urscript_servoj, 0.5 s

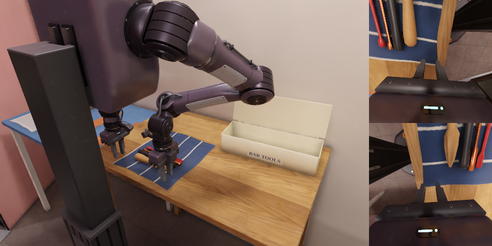R joints 54 23 -117 117 -67 -48 91, 162 -68 48, 0 0 -100, 100 3 0, 26. L joints 54 56 -123 128 -41 -52 56, 151 187 49, 0 0 -100, -100 -3 0, 26. Torso joints 928. Base. Camera -359 -604 659, 68 56 -48, 62 -78 -5
servoj([0.9447, 0.4006, -2.0416, 2.0494, -1.1753, -0.8426, 1.5856]) # right
rq_move(195) # right
servoj([0.9483, 0.9757, -2.1534, 2.2364, -0.7184, -0.9018, 0.9748]) # left
rq_move(195) # left
set_torso([0.928])
set_base([0.000, 0.000, 0.0000])

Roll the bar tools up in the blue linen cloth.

servoj([0.9138, 0.3883, -2.1101, 1.9436, -1.0040, -0.8493, 1.4428]) # right
servoj([0.8922, 0.9212, -2.1973, 2.1214, -0.5559, -0.8881, 0.8635]) # left
set_base([0.000, 0.000, -0.0002])
